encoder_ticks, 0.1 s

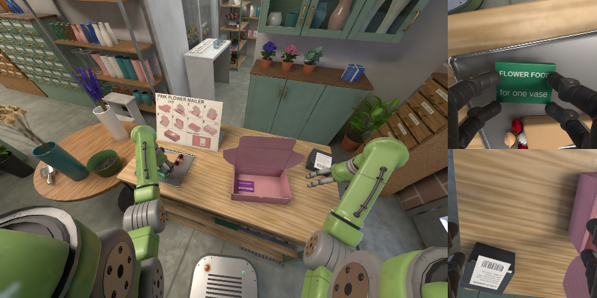R joints 32 -23 87 62 75 -158 -50, 441 -392 174, 17 0 -98, 0 100 0, 126, tips 19 -74 147, 18 74 146, -18 74 147, -18 -74 146. L joints 21 -6 66 48 53 -139 -80, 502 359 66, 1 0 -100, 38 92 0, 46, tips 18 32 146, 18 -30 146, -18 -31 146, -18 34 146. Torso joints 747. Base. Camera 111 7 730, 65 6 -76, 9 -100 0
2411,1783,3038,2748,2902,249,1481,126,19,-74,147,18,74,146,-18,74,147,-18,-74,146,2288,1983,2801,2599,2655,466,1135,46,18,32,146,18,-30,146,-18,-31,146,-18,34,146,747,0,0,2048

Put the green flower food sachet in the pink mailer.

2411,1783,3038,2748,2902,249,1481,126,19,-74,147,18,74,147,-18,74,146,-18,-73,147,2275,1907,2924,2589,2718,384,1210,31,18,29,145,18,-25,145,-18,-25,145,-18,26,145,747,0,0,2048
